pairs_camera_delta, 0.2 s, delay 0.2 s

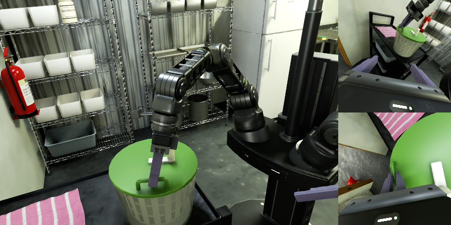R -43 187 658, -18 97 13, -3 -14 99, 12. L 297 234 528, -78 32 54, 33 -52 79, 110. Camera 692, -7 -89 -45

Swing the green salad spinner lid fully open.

R: position x=-3 y=-45 z=-11 rotation rx=-5.2 ry=+0.9 rz=+0.0 grip=-3 | L: position x=+0 y=+0 z=+0 rotation rx=-0.1 ry=+0.0 rz=+0.0
